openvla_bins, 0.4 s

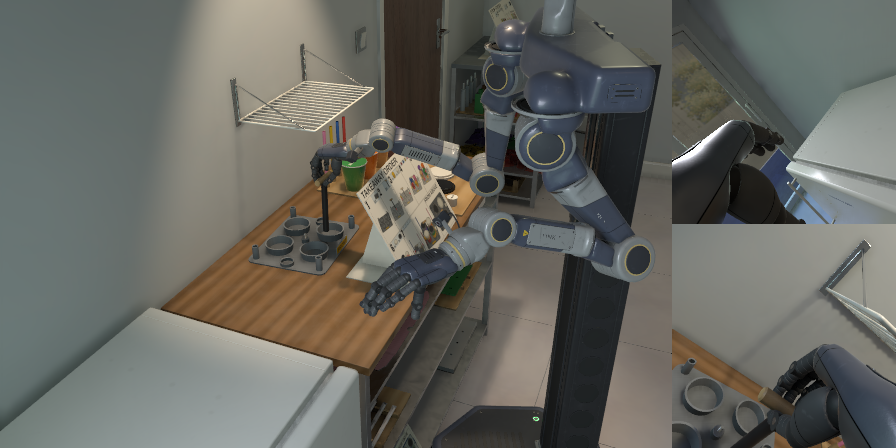R -41 -126 1868, -29 74 61, -84 -50 21, 12, tips 16 32 124, 22 59 125, 5 60 125, -12 60 122, -28 57 110. L 102 155 1211, -41 88 24, 81 23 54, 96, tips 15 12 123, 21 -106 124, 4 -106 125, -13 -107 122, -28 -104 102. Base. Camera 1009, -5 -88 -48

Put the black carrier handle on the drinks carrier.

92 128 136 127 119 122 0 128 128 128 128 128 128 128 128 128 128 128 128 128 128 128 128 128 128 128 128 128 255 128 128 128 128 128 128 128 128 128 128 128 128 128 128 128 128 128 128
